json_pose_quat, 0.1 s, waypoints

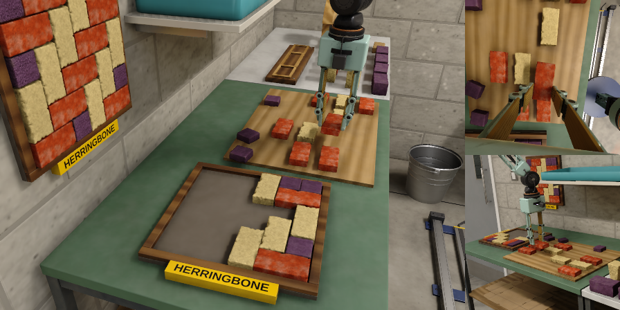R 677 -247 106, 0 0 -100, -100 7 0, 51. Base. Camera 621 846 622, 27 -81 -52, -95 -32 1
{"arm": {"position": [0.677, -0.247, 0.106], "rotation": [0.001, 0.682, -0.732, 0.001], "gripper": 0.051}, "base": [0.000, 0.000, 0.000]}

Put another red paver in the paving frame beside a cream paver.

{"arm": {"position": [0.705, -0.178, 0.114], "rotation": [0.002, 0.592, -0.806, -0.002], "gripper": 0.040}}
